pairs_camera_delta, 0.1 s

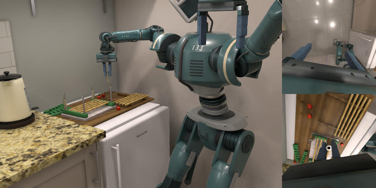R -191 -114 1709, 3 96 28, 100 -1 -7, 16. L 195 -129 733, 4 96 27, -56 -20 81, 110. Base. Camera 535, -4 -96 -27

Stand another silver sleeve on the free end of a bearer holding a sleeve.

R: position x=+11 y=+5 z=-50 rotation rx=-0.5 ry=+0.1 rz=-0.3 grip=-6 | L: position x=+0 y=+0 z=+0 | base forward=+0 left=+0 turn_left=+0.0
